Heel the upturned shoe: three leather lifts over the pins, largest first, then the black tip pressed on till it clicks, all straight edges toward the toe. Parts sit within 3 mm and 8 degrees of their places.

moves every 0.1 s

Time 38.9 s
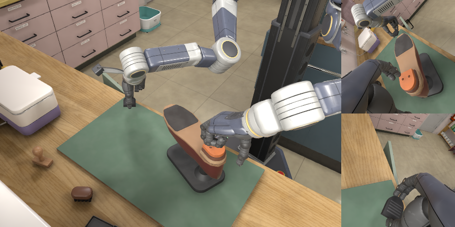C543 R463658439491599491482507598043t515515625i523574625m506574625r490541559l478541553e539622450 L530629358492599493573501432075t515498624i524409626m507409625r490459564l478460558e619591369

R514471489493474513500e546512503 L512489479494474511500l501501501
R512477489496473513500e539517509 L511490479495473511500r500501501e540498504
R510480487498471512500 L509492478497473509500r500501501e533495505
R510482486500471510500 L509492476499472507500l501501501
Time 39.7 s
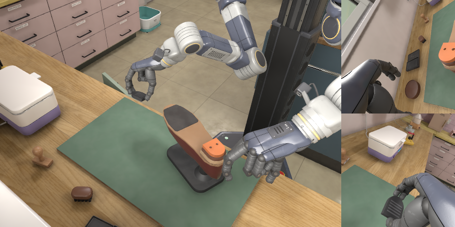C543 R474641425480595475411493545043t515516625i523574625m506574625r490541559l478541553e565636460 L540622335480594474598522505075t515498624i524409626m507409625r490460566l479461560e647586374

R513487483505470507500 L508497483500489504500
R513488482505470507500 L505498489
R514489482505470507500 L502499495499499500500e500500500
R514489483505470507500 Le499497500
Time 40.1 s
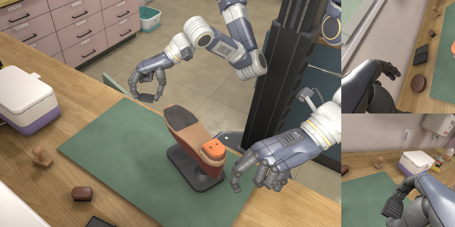C543 R480636416482595473402481500044t516516624i524574626m506574625r490542559l478541554e567640464 L541622331480594472596524511075t515498624i524409626m507409625r490460566l479461560e649585374

R514489483504470507500
R514490482504470507500e500502502 L500499502500500500500
R514492482504470507500
R515492481504470507500 L500499501
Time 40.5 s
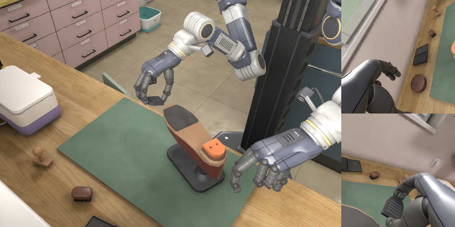C543 R487632407484595472415472455044t516516624i524574626m506574625r490542559l478541554e567641465 L541622331480594472596524511075t515498624i524409626m507409625r490460566l479461560e649585374

R515492481504470508500
R515492481503470508500
R515494481503470508500
R515494481503470508500
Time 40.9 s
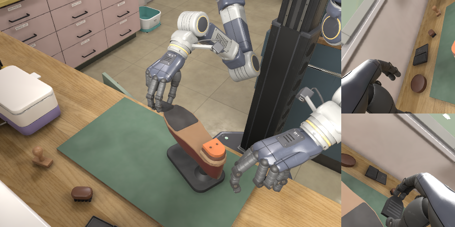C543 R494629398486594470449467421044t516516624i524574626m506574625r490542559l478541554e562642463 L541622331480594472596524511075t515498624i524409626m507409625r490460566l479461560e649585374

R515494481503470508500e487492490
R515495481503470508500e486489489
R515495480504470507500t499505500m499497499e483487488
R514496480505471506500e480484486
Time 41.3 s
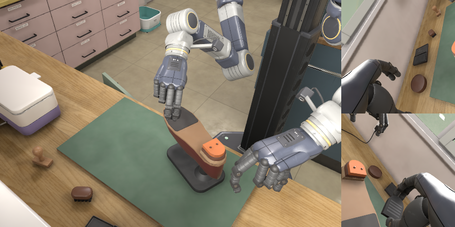C543 R500627388489595470494469405044t515516624i524574626m506574625r490542559l478541554e555637459 L541622331480594472596524511075t515498624i524409626m507409625r490460566l479461560e649585374

R514496480508471505500e479478484
R515497479511471503500
R517498476513472501500
R518499473515475499500
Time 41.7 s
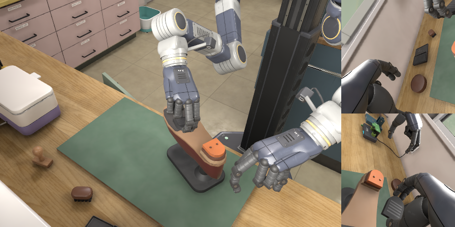C543 R508626378495599484537487408043t515515624i524574626m505574625r490542559l478541554e545625451 L541622331480594472596524511075t515498624i524409626m507409625r490460566l479461560e649585374

R518500473514480498500
R519502474512485497500
R516503480508492498500
R511502487503497499500
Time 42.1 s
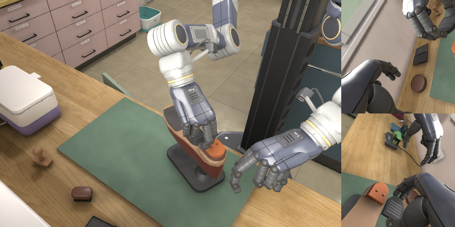C543 R515627368500600501554501416043t515515624i524574626m505574625r490542559l478541554e536608446 L541622331480594472596524511075t515498624i524409626m507409625r490460566l479461560e649584374

R506502494
R502500499
hold
hold
R505500502
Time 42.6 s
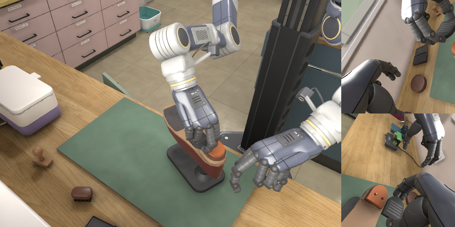C543 R516628367500600500554500416043t515515624i524574626m505574625r490542559l478541554e536607446 L541622331480594472596524511075t515498624i524409626m507409625r490460566l479461560e649584374

R511500502
R517501502 L501499502
R519503503
R517505503
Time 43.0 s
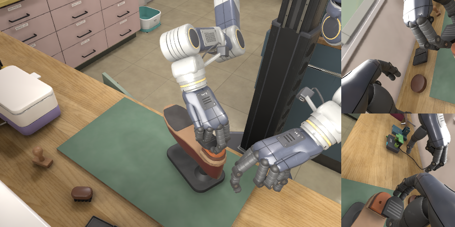C543 R523629367500600500554500416043t515515624i524574626m505574625r490542559l478541554e541610446 L542622331480594472596524511075t515498624i524409626m507409625r490460566l479461560e649584375

R513505502
R508505502
R503505502
R501505502
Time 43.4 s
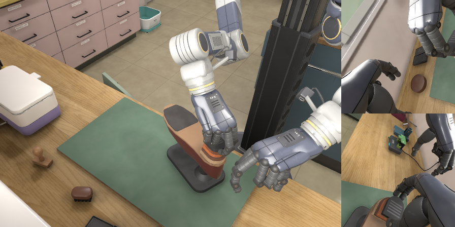C543 R527631367500600500554500416044t515515624i524574626m505574625r490542559l478541554e544613447 L541622331480594472596524511075t515498624i524409626m507409625r490460566l479461560e649584374

R500505502
R500504502
R500503502t500504500m500498500
Rt500501500i500499500m500499500
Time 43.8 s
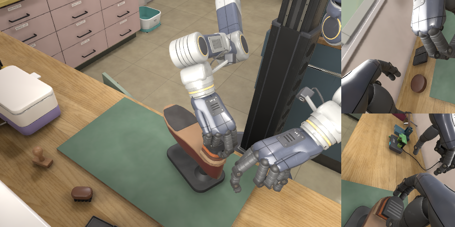C543 R527633367500600500554500416044t514515625i524574626m505574625r490542559l478541554e544614447 L542622331480594472596524511075t515498624i524409626m507409625r490460566l479461560e649584374

R500500502t500499500i500501500m500501500
Rt500498500i500503500m500502500
Rt500497500i500504500m500504500
Rt500496500i500504500m500504500
Rt500498500i500505500m500505500r500500502l500500501
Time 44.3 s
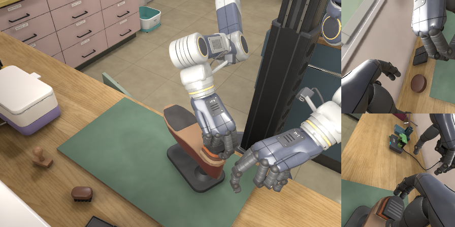C543 R527634367500600500554500416049t514513625i524577626m505577625r490542559l478541554e544615447 L541622331480594472596524511075t515498624i524409626m507409625r490460566l479461560e649585374

R501498501t501500500r500500503l501498503
R500493501m501502500l501499504
R499488502499500499500r500500502l501499503
R498487503495496494500r500500502
